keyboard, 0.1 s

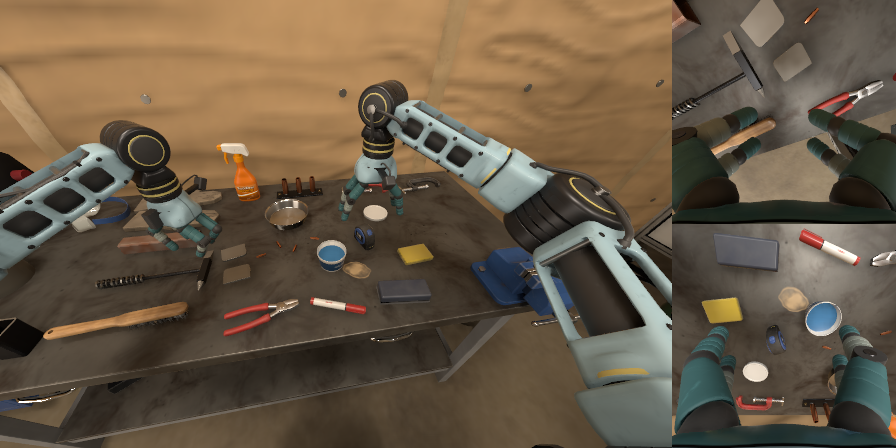R 81 313 425, 0 100 0, -99 0 -16, 112, tips 19 -66 131, 19 66 131, -19 66 131, -19 -66 131. L -305 353 338, 0 100 0, 96 0 -26, 47, tips 19 30 115, 19 -33 118, -19 -33 118, -19 33 118. Camera 514, 0 65 76, 100 0 0

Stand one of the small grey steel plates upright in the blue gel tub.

R> d6 s1 L> d6 f5 w5 e4 x1 thumb 0 -2 -4 index 0 1 -4 middle 0 1 -4 ring 0 -1 -4
